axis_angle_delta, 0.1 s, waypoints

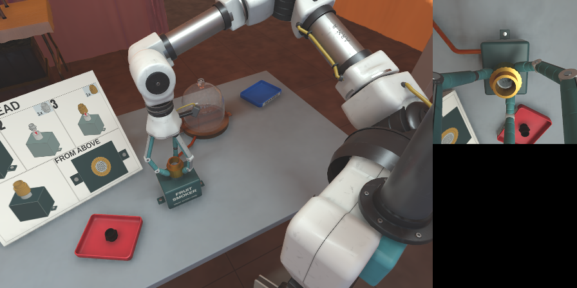R 446 47 119, 0 0 -100, -67 74 0, 39, tips 0 -26 197, 29 5 198, -13 18 198. Base. Camera 3 272 688, 53 -46 -71, -68 -73 -4

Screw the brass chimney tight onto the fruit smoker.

position: -0.3 -0.3 0.0; rotation: -0.02 0.00 -1.00 5.1; gripper: 4.7; thumb: 0.1 4.0 -1.6; index: -6.7 -0.9 -3.1; middle: 3.3 -5.0 -2.9
base: 0.0 0.0 0.0
